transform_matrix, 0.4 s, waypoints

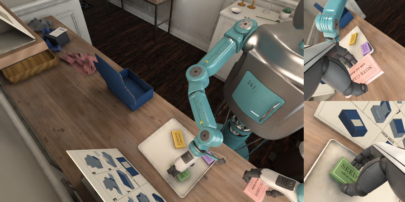R 568 96 824, 0 0 -100, 100 5 0, 49, tips 16 15 124, 21 78 125, 4 79 125. L 387 277 954, 0 0 -100, -37 93 0, 52, tips 14 -13 124, 21 -80 125, 4 -81 125. Base. Camera 785 209 1575, -29 -53 -80, -90 44 3
right matrix: -0.047 0.999 0.000 0.568 0.999 0.047 0.000 0.096 0.000 0.000 -1.000 0.824; gripper: 0.049; thumb: 0.016 0.015 0.124; index: 0.021 0.078 0.125; middle: 0.004 0.079 0.125
left matrix: -0.929 -0.371 -0.001 0.387 -0.371 0.929 0.002 0.277 0.000 0.002 -1.000 0.954; gripper: 0.052; thumb: 0.014 -0.013 0.124; index: 0.021 -0.080 0.125; middle: 0.004 -0.081 0.125
base: 0.000 0.000 0.000

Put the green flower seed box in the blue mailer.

right matrix: -0.099 0.995 0.002 0.560 0.995 0.099 0.002 0.085 0.001 0.002 -1.000 0.890; gripper: 0.034; thumb: 0.017 0.038 0.120; index: 0.020 0.063 0.122; middle: 0.004 0.070 0.123
left matrix: -0.929 -0.371 0.000 0.387 -0.371 0.929 0.002 0.277 0.000 0.002 -1.000 0.954; gripper: 0.038; thumb: 0.015 -0.036 0.120; index: 0.021 -0.065 0.123; middle: 0.004 -0.074 0.124
